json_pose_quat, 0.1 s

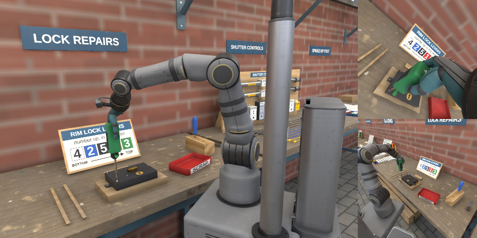R 494 106 1126, 2 6 -100, 82 -57 -2, 37, tips 13 13 105, 19 62 105, 6 63 105. Base. Camera -126 743 1352, 47 -86 -20, -88 -47 -3
{"arm": {"position": [0.494, 0.106, 1.126], "rotation": [0.021, -0.886, -0.463, -0.020], "gripper": 0.037, "thumb": [0.013, 0.013, 0.105], "index": [0.019, 0.062, 0.105], "middle": [0.006, 0.063, 0.105]}, "base": [0.000, 0.000, 0.000]}

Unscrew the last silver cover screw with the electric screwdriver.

{"arm": {"position": [0.494, 0.106, 1.123], "gripper": 0.022, "thumb": [0.014, 0.032, 0.101], "index": [0.018, 0.054, 0.104], "middle": [0.006, 0.054, 0.103]}}
